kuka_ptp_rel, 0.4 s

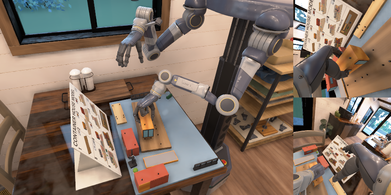R joints 27 53 -33 107 45 -92 21, 533 -106 387, 14 30 -94, 93 29 23, 96, tips 15 -12 123, 21 106 124, 4 106 125, -13 107 122, -28 104 102. L joints 2 38 -65 79 -5 -78 32, 528 -11 106, 16 37 -92, -92 39 0, 51, tips 15 -14 124, 24 -80 126, 6 -80 125, -10 -43 56, -22 -42 51. Torso joints 638. Base. Camera 919 585 787, -44 -66 -61, -84 55 1

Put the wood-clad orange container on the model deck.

R: PTP_REL {A1 0.04, A2 -0.04, A3 0.01, A4 -0.05, A5 0.03, A6 0.05, A7 -0.08}
L: PTP_REL {A1 -0.08, A2 -0.61, A3 -0.44, A4 -1.47, A5 -0.62, A6 1.60, A7 0.77}
L: GRIP(35.4)
